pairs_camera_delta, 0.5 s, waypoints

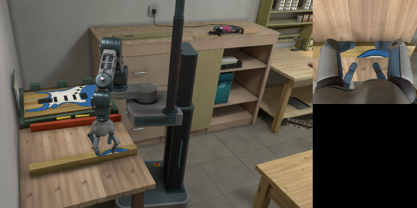R -252 206 1387, -6 87 49, 92 23 -31, 79, tips 0 -49 157, 49 0 158, 0 49 158, -49 0 157. Base. Camera 1770, 6 -87 -49

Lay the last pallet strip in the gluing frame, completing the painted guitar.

position x=-3 y=+33 z=+18 grip=-1 thumb thumb_x=+0 thumb_y=+0 thumb_z=+0 index index_x=+0 index_y=+0 index_z=+0 middle middle_x=+0 middle_y=+0 middle_z=+0 ring ring_x=+0 ring_y=+0 ring_z=+0 | base forward=+0 left=+0 turn_left=+0.0
